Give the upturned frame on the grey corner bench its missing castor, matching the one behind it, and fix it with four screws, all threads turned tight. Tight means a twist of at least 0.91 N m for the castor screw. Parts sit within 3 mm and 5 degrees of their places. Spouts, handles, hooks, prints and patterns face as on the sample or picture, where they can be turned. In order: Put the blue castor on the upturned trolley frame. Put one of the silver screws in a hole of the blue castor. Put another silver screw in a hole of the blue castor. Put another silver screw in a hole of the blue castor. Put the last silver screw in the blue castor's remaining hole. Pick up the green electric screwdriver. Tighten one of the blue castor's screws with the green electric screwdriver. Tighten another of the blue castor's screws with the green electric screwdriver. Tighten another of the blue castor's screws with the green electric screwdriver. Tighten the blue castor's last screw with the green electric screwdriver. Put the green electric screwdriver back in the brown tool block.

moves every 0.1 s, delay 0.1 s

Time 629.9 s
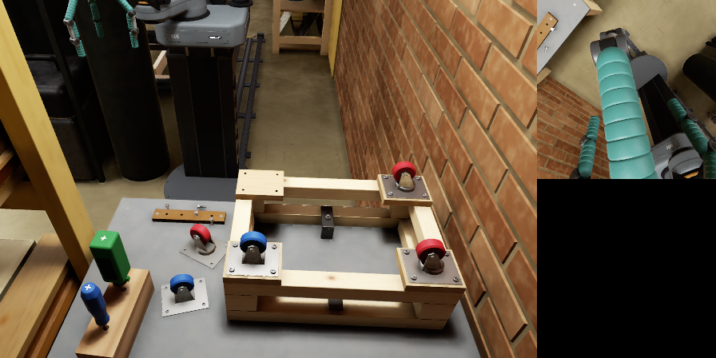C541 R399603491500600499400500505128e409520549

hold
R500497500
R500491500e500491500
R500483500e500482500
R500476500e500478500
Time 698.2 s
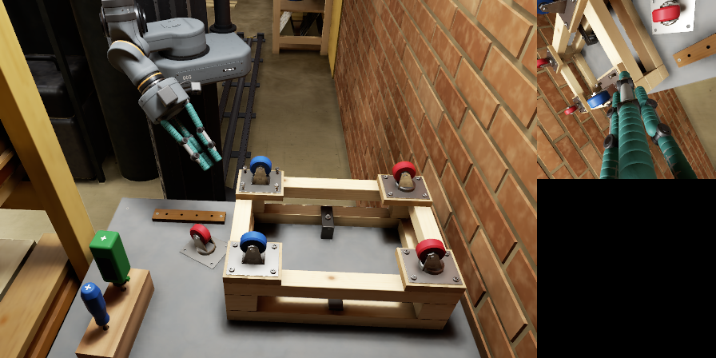C541 R464645430556571458418554482025e414539486

R481493470501494515540
R481493470501495513540
R481493470501495513536
R481493470501494512500
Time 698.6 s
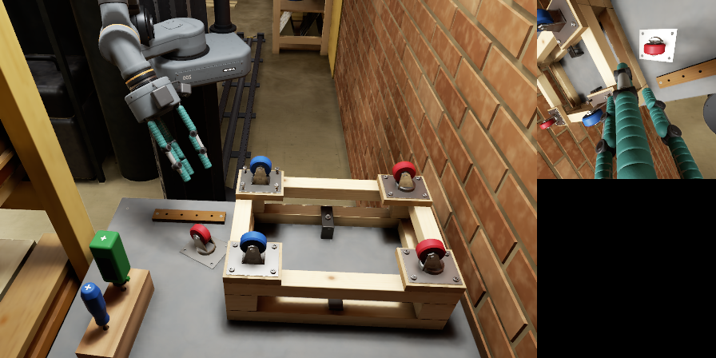C541 R456642418544582464410536474057e417536481

R481493469501494512500
R479493467502494512500
R476492462503493514500
R472492459504492516500
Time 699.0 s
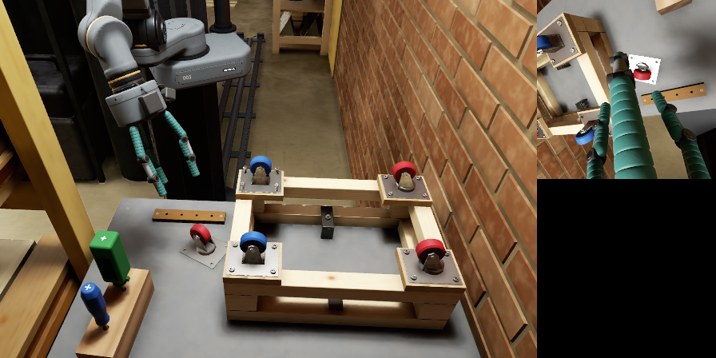C541 R448638403532590469408521466080e422538472

R471491457504492516500
R471491458504492515500
R473492461504492514500
R476493464504492513500
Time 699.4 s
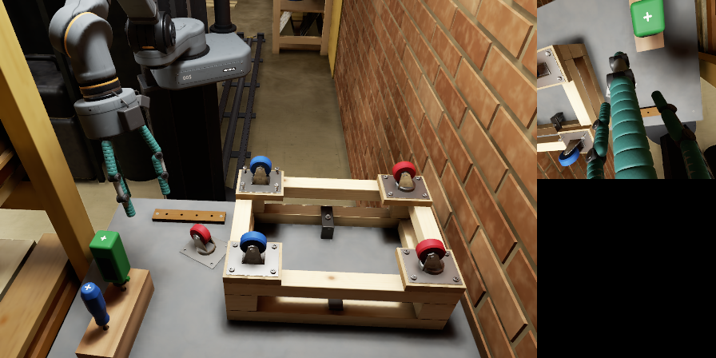C541 R437634387517596477410505457080e424545460

R481495470504493511500
R485498475503494509500
R488502480502496507500
R493507488501497504500
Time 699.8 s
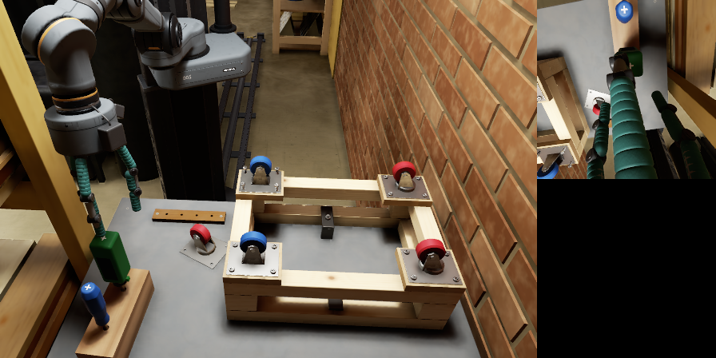C541 R427631373502599484415493447080e427565442

R498510495501498502500
R500507499
hold
hold
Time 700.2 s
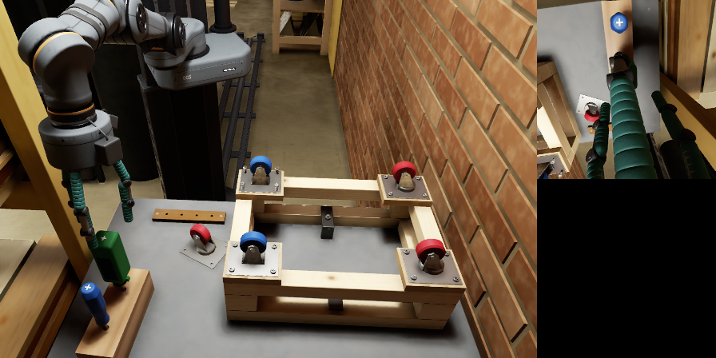C541 R426634371499599485416491446080e428568440

hold
R500505500
R501510499501501500500
R501519498502502499500
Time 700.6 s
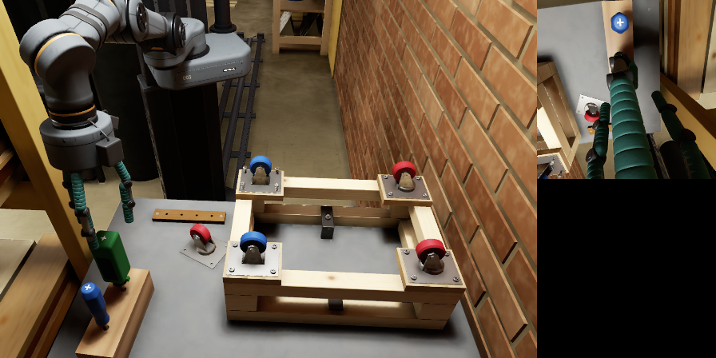C541 R426635371499599485417491446080e428568440

R502528497503502499500
R501535499503502499500
R501537500503502500500
R500534501503501500500
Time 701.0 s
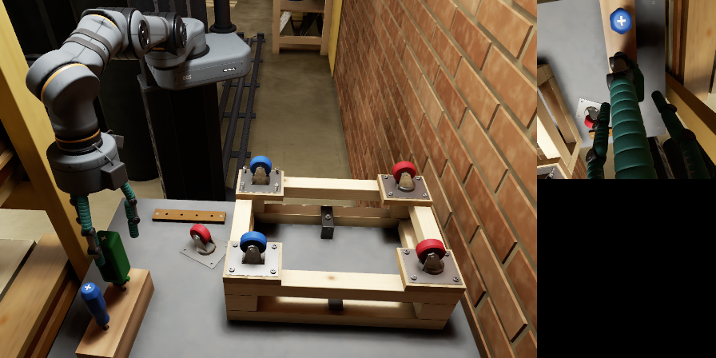C541 R427648370500599490415494448080e428578436

R500529501503500500500
R500521501502500500500
R500514501501500500500
hold
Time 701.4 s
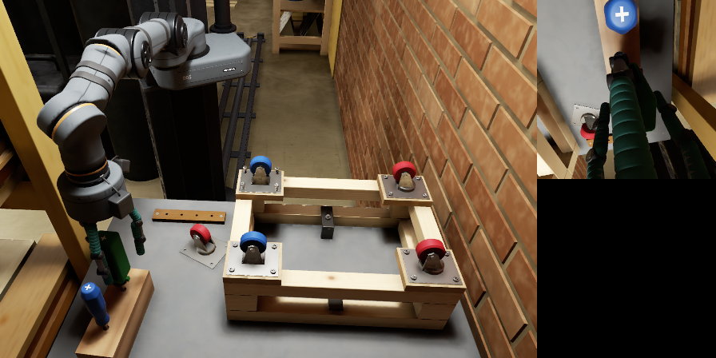C541 R427659371500600494414496448080e429584434

hold
R500500499
R500500500500500500460
R500500500500500500460
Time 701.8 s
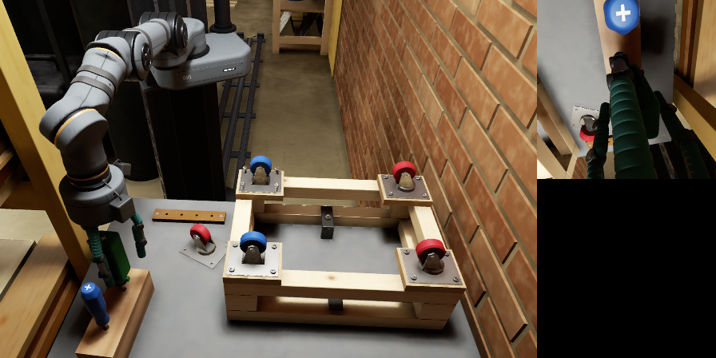C541 R427660371500600494414496448080e429585434

R501500500500500500460
R500500500500500500460
R500500500500500500460
R500500500501500500460
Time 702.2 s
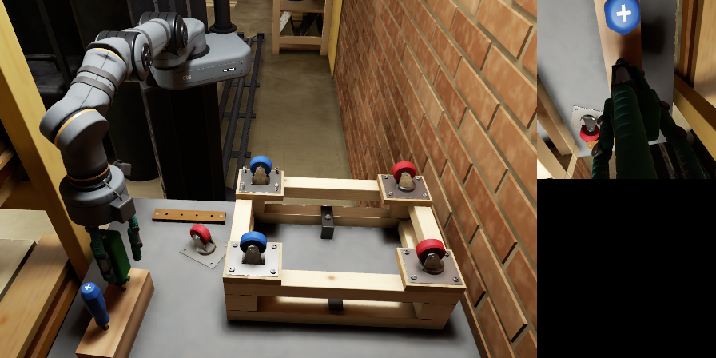C541 R427660371500600494414496448054e429585434

R500501501501500500460
R500501501500500500490
R499501501500500500490
R499501500500500500490
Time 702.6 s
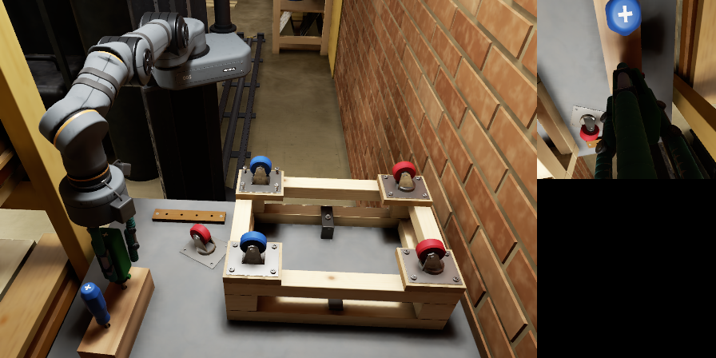C541 R427660371499600494415497448048e429586434

hold
R500501502
R500501505501501500500
R500501508502500500500
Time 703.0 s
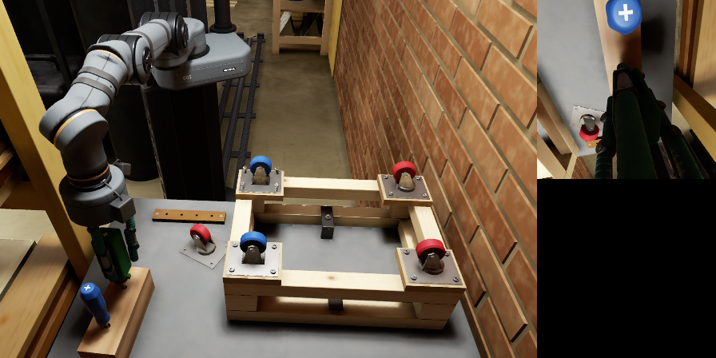C541 R427660371499600494415497448048e429584434

R500501510503500500500
R501501512504500499500
R501501513504500499500
R501501511504500500500
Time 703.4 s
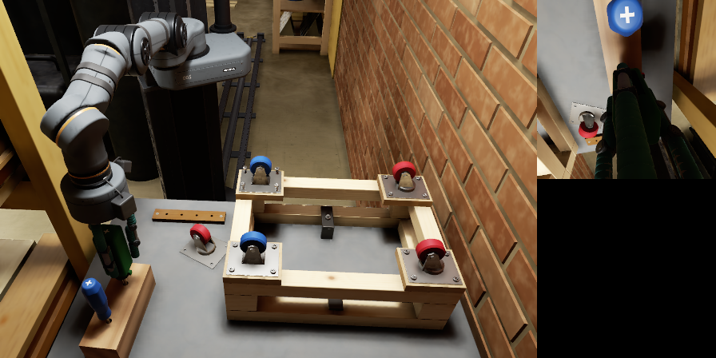C541 R427660374500600497415498448048e428581435

R500501509
R500501504
R500501502
R500501501
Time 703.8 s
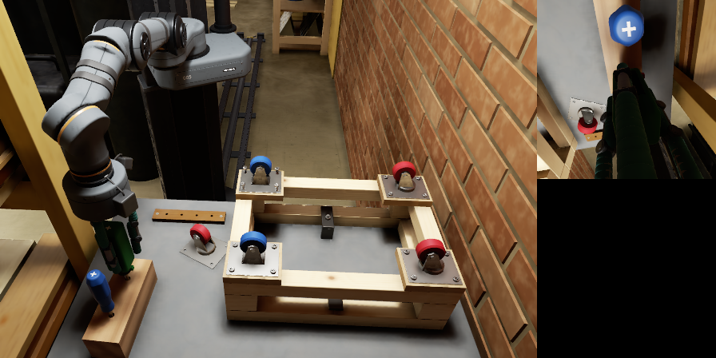C541 R427660375500600498415499448048e429580435

hold
hold
R500500502
R500497502e500499499
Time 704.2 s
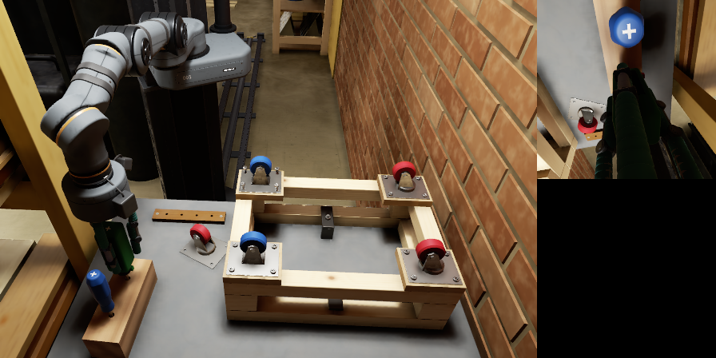C541 R427660375500600499415499448048e429582435

R500489502e499492498
R500480502e500484499
R499473503e500481499
R500477502e501484499
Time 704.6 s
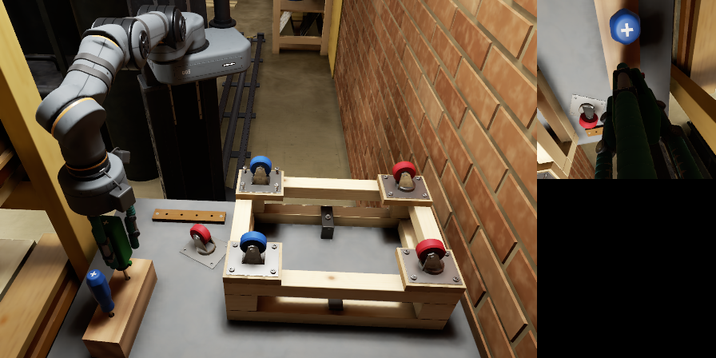C541 R427653375500600499415499448048e429576435

R500480502e501485499
R500483502e501485499
R501484502e500485499
R501483502e500484499
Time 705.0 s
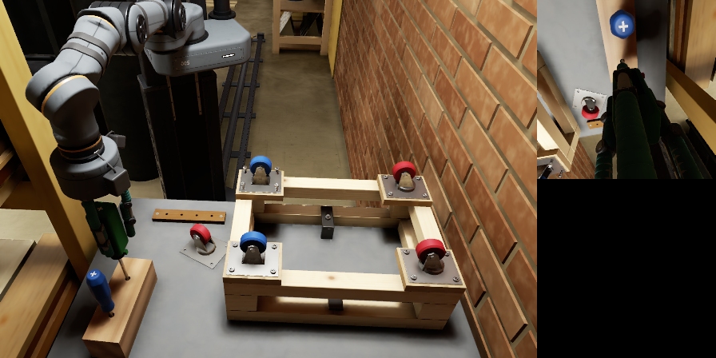C541 R427646375500600499415499448048e429571435

R500481502e500483499
R500481501e499482499
R500482500500500500500e500482499
R500482500e501480499
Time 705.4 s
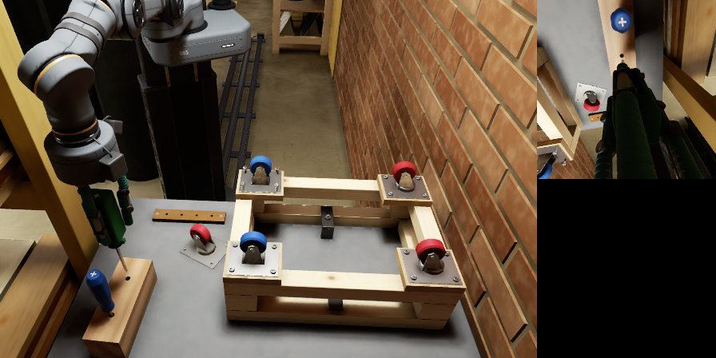C541 R427639376500600500415500448048e429564435

R499484500e500479500
R500490500e500487500
hold
hold
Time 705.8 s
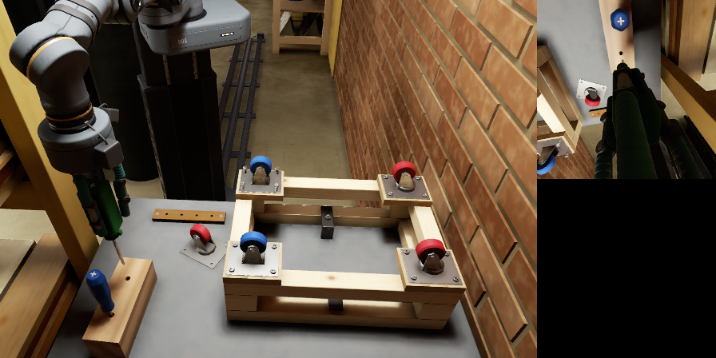C541 R427634376500600500414500448048e429557435

hold
hold
R504496504
R508493509
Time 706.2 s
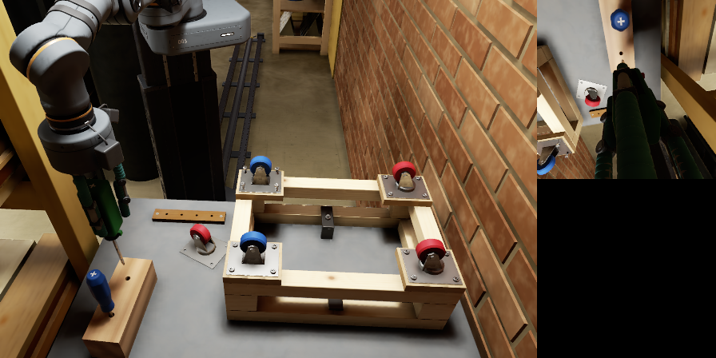C541 R427634376500600500414500448048e429557435

R516488517
R522483525
R529478532
R532476536
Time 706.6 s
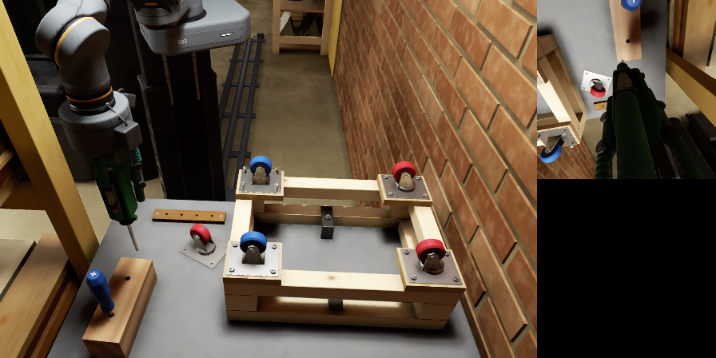C541 R436627385500600499414499448048e433537443

R534475537
R534476537
R535478538
R535482539
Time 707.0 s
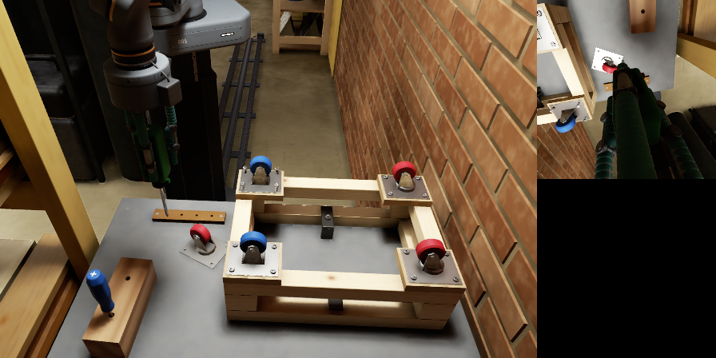C541 R451618401500600499414499448048e441522456

R536486540
R537489540
R538493540
R537497540
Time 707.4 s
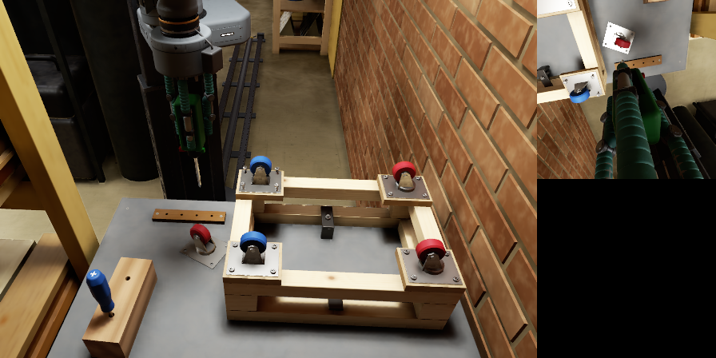C541 R467613418500600499414499448048e448513468

R537498540
R537499539
R533501534
R527504528
